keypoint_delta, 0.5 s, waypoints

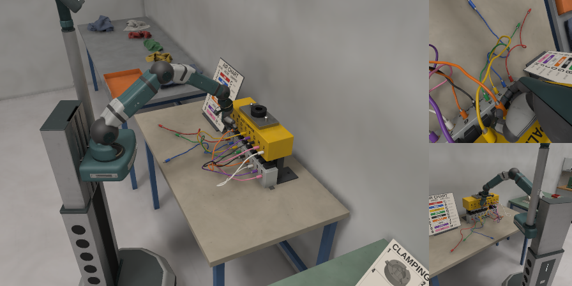R 95 1045 1645, 56 75 -35, -34 59 73, 1, tips 17 35 106, 19 58 108, 6 45 63. Base. Camera 2060, -1 56 83, 100 1 0

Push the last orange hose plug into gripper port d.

R504504502498503503502497497t501507497i502490494m500501498 B500500500
